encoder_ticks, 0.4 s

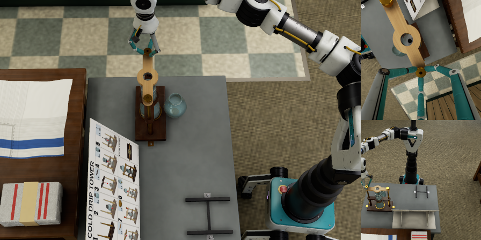R joints 104 30 -84 34 -94 102 -130, 736 -306 316, 0 0 -100, 69 -72 0, 22, tips 0 -18 198, 16 8 199, -15 9 198. Torso joints 306. Camera 561 590 1614, 2 -44 -90, -99 -10 3
3226,2384,1092,2436,975,3214,575,22,0,-18,198,16,8,199,-15,9,198,306

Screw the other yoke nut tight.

3227,2384,1095,2436,972,3215,986,8,0,1,191,-10,-6,187,10,-5,187,306
